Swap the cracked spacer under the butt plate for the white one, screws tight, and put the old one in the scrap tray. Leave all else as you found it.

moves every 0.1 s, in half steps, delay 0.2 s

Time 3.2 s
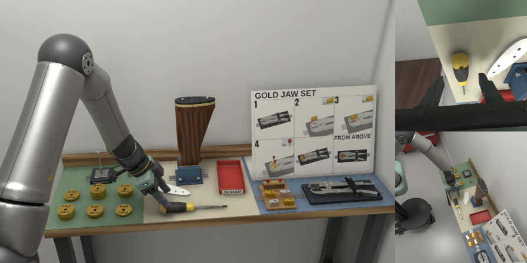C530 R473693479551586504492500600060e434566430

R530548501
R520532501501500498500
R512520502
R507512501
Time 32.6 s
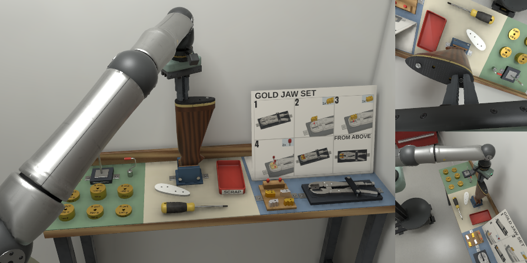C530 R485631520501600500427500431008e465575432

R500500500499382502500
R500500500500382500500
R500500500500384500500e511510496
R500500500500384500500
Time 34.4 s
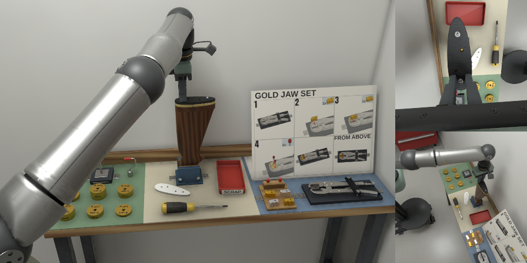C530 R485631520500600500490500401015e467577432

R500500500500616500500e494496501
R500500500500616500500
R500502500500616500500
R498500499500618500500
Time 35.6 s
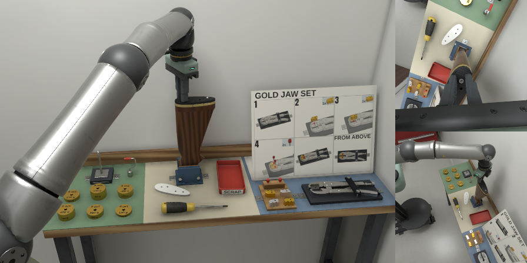C530 R485631520500600500466500594015e459571434

R500500500500616500500
R499500502500616500500
R500500500500616500500
R501500498501618498500
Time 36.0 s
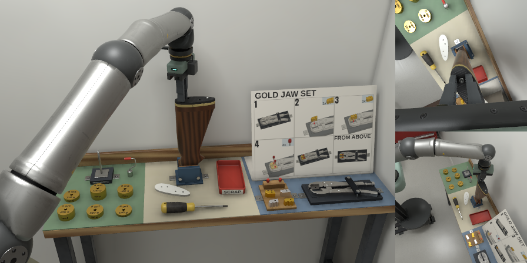C530 R485631520500600499551500586015e456570435

R500500500501610498485e492494501
R500500500500566500500
R500502500499512502500
R500500500500454500500
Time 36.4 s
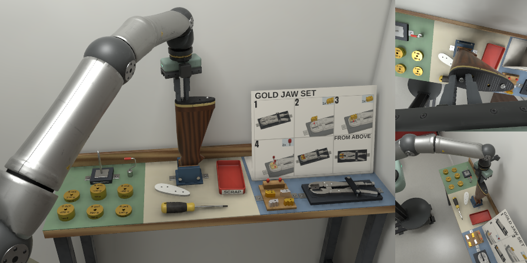C530 R485631520500600500598500521008e454569436

R500500500500408500500
R500500500500388500500
R500500500500384500500
R498500499500382500500
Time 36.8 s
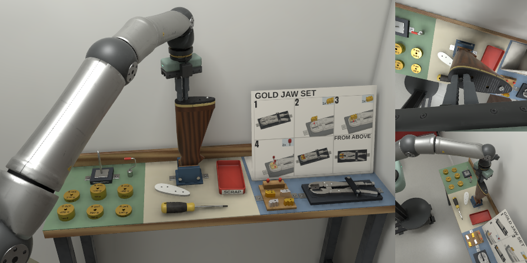C530 R485631520501600500580500561008e455570435

R498500499499382502500e521510493
R498500499499382502500
R498500499499384502500
R498500499499384502500
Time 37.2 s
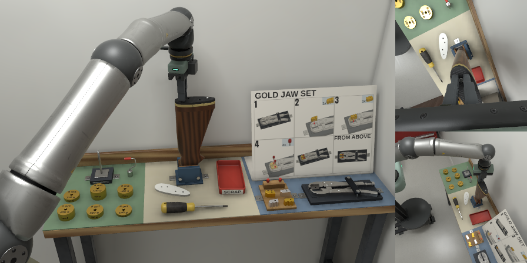C530 R485631520500600500502500600008e459571434

R498500499499382502500
R498500499500382500500
R498500499500382500500e517508495
R500500497498384499500
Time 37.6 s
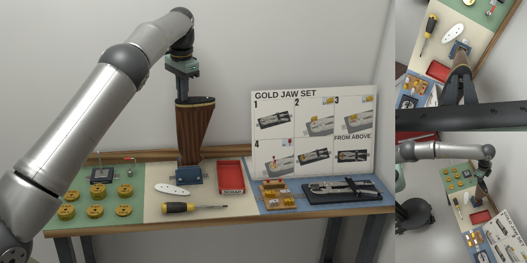C530 R485631521500600500424500565008e461572433

R500500497498384499500
R500500497498384499500
R500500497497382500500e513516500
R500500497497382500500
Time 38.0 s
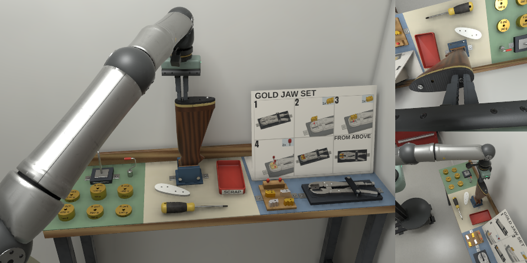C530 R485631521500600501402501481008e464574432

R500500497499382502500
R500500497500382500500
R501500498500384500500
R501500498500384500500e513514500
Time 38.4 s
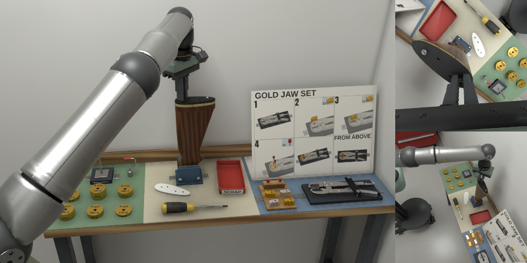C530 R485631521500600500454500411008e466576432

R501500498500382500500
R501500498500382500500
R501500498498392499510
R501500498498434499507
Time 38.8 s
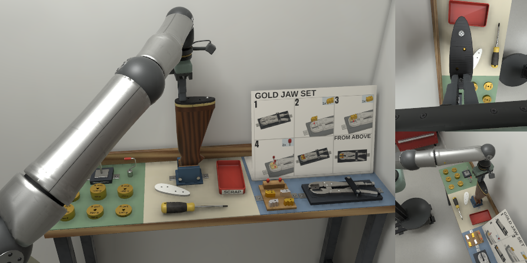C530 R485631520500600500540500408008e468579431

hold
hold
R499502502
hold
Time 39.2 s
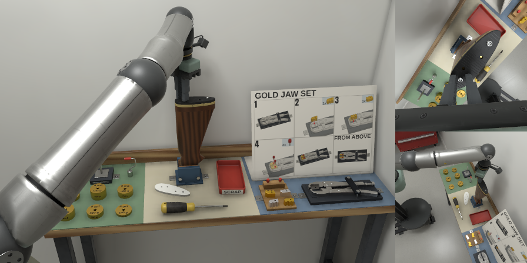C530 R485631520501600500573499432015e469579431

hold
hold
hold
R500500500500548500500
R500500500502596501500e501496498
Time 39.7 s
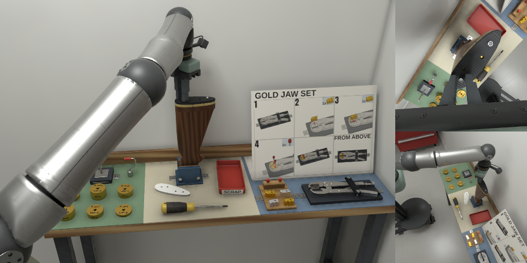C530 R485631520501600500573499431015e468579432

R500498500502614501500
R501500498500616500500
R500500500500618500500
R500500500500618500500
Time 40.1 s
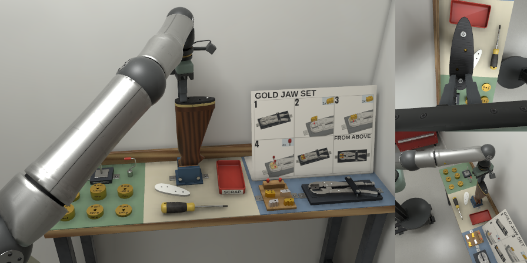C530 R485631520500600500501500400015e467577431

R500500500500618500500e492494504
R499498502500616500500
R500498500500616500500
R500500500500616500500
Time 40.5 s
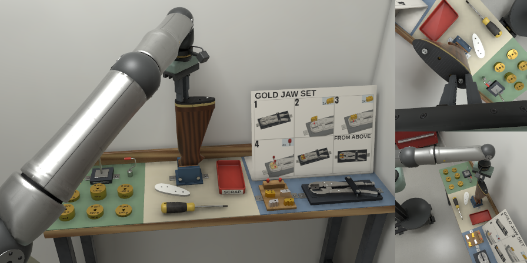C530 R485631520500600500422500437015e465575432

R500502500500618500500
R500500500500618500500e493494502
R498498499500618500500
R500500500500616500500
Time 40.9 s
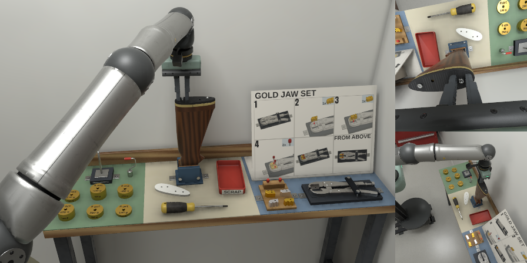C530 R485631520501600500402501521015e463573433

R500500500502616501500
R500500500502618501500
R500500500500618500500
R500500500500616500500e489496504
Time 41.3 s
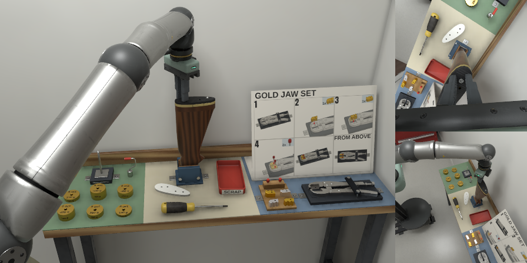C530 R485631520500600500455500589015e460571433

R500500500500616500500
R501500498500618500500
R499500502500618500500
R500500500500616500500e490496502
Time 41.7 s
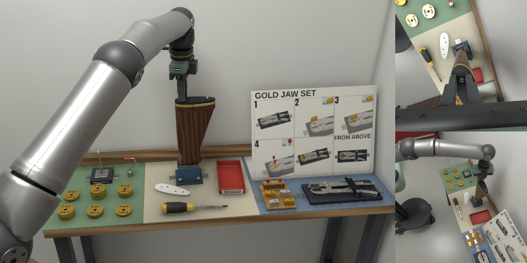C530 R485631520500600500542500591015e457570434

R500500500500616500500
R500500500500608500485
R499500502500566500500
R501500498500514500500
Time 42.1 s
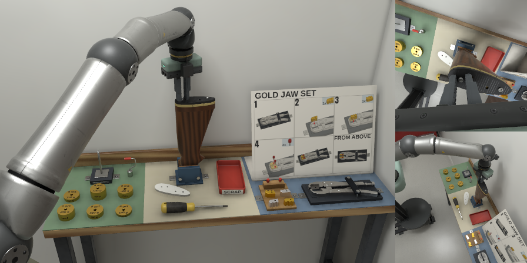C530 R485631520500600500596500527013e454569435

R500500500500454500500
R500500500500408500500
R500500500500386500500e519506492
R500500500500382500500
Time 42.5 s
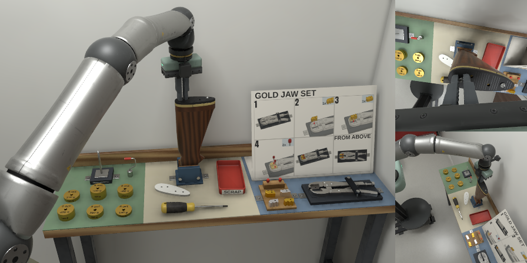C530 R485631520500600500586500551008e454570435

R500500500500382500500
R498500499500384500500
R498500499500384500500
R498500499500382500500
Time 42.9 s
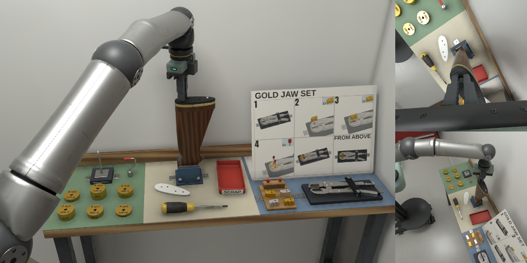C530 R485631520500600500514500599008e458571434

R498500499500382500500e519510495
R500500497499384502500
R500500497499384502500
R500500497498382499500
